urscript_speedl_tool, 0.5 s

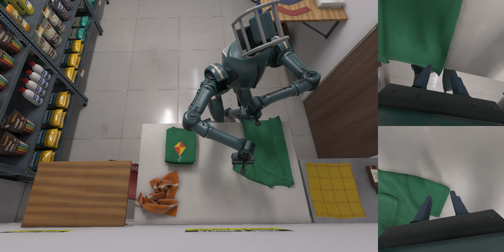R 258 1123 243, -1 98 -18, -100 -1 -1, 45. L 329 1120 520, 0 100 1, -100 0 -2, 45. Base. Camera 1182, -2 92 40, 100 2 0

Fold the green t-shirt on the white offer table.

speedl(in_tool([-0.001, -0.001, 0.010, 0.00, 0.00, 0.00]), a=5) # right
rq_move(151) # right
speedl(in_tool([0.001, 0.001, 0.013, 0.00, 0.00, 0.00]), a=5) # left
rq_move(151) # left
set_base([0.000, 0.000, 0.000])
